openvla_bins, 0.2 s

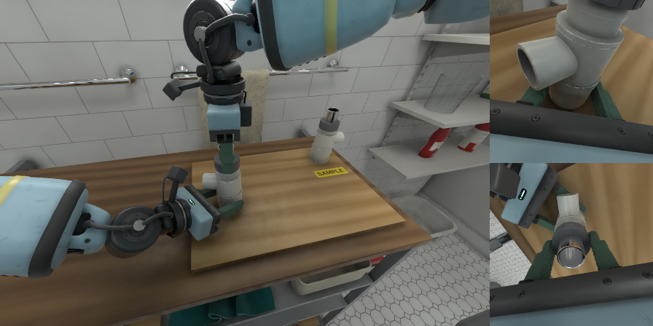R -35 -9 370, -1 79 62, -8 -62 78, 51. L -38 83 440, 68 -13 72, 69 45 -57, 57. Base. Camera 371, 0 -79 -61

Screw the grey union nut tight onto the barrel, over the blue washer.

128 128 128 128 128 129 96 128 128 128 128 128 128 110 128 128 128
